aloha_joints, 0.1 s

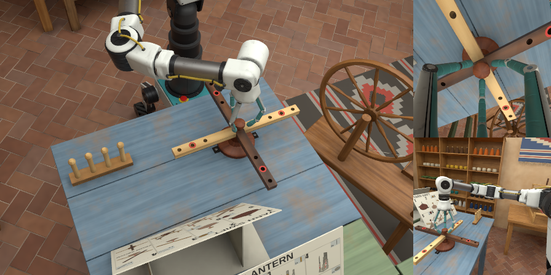R joints 89 32 -75 77 -98 100 105, 614 -115 115, 0 0 -100, -48 88 0, 45, tips 0 -29 199, 25 15 200, -25 15 200. Torso joints 274. Base. Camera 1230 -629 1187, -47 30 -83, 47 88 5
[1.550, 0.560, -1.313, 1.351, -1.715, 1.741, 1.833, 0.26, 0.000, -0.029, 0.199, 0.025, 0.015, 0.200, -0.025, 0.015, 0.200, 0.274, 0.000, 0.000, 0.000]

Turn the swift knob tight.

[1.561, 0.563, -1.332, 1.352, -1.702, 1.728, 1.198, 0.26, 0.000, -0.029, 0.200, 0.025, 0.014, 0.199, -0.025, 0.014, 0.200, 0.274, 0.000, 0.000, 0.000]
